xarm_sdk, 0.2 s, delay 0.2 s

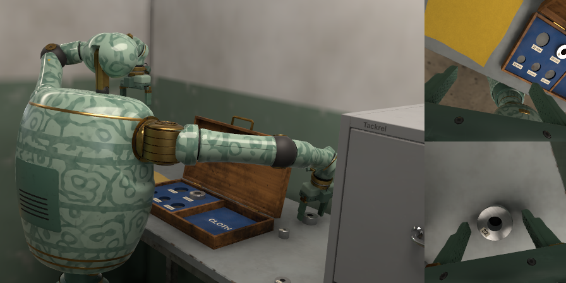R 612 -430 870, 12 23 -97, 91 -41 2, 79. L 443 223 1162, 0 0 -100, 0 -100 0, 110. Base. Camera -869 -1065 1474, 79 56 -23, 59 -81 5
right.set_servo_cartesian([611.6, -430.3, 869.8, 178.9, -15.1, 66.0])
right.set_gripper_position(610)
left.set_servo_cartesian([442.6, 223.0, 1162.0, 180.0, -0.1, 0.1])
left.set_gripper_position(850)
base.move(0.0, 0.0, 0.0)

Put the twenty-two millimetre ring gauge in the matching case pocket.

right.set_servo_cartesian([611.9, -429.8, 865.5, 178.8, -15.1, 65.9])
left.set_servo_cartesian([442.5, 223.1, 1161.9, 180.0, -0.1, 0.1])
base.move(-0.1, 0.0, 0.0)
